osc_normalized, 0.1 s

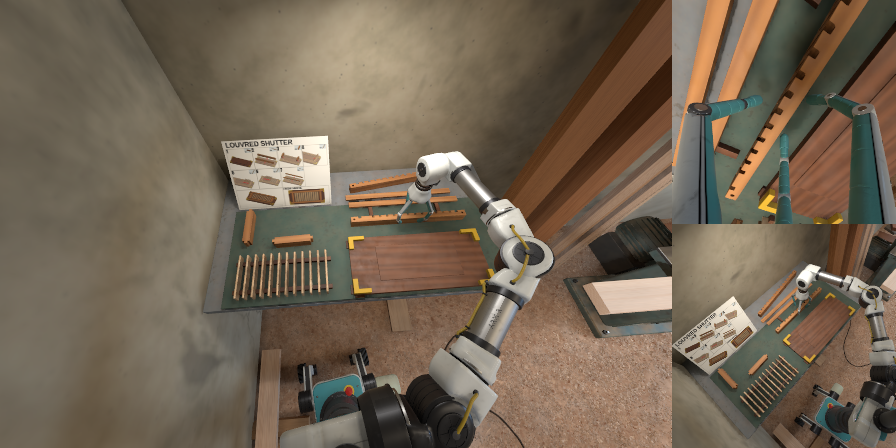R 669 -434 53, 0 0 -100, -99 14 0, 75, tips 0 -44 199, 38 22 199, -38 22 199. Base. Camera 207 -24 913, 49 -10 -86, -21 -98 0

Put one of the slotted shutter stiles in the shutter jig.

[0.000, 0.000, -0.006, 0.000, 0.000, 0.000, 0.14, 0.000, 0.000, 0.000, 0.000, 0.000, 0.000, 0.000, 0.000, 0.000, 0.000, 0.000, 0.000]
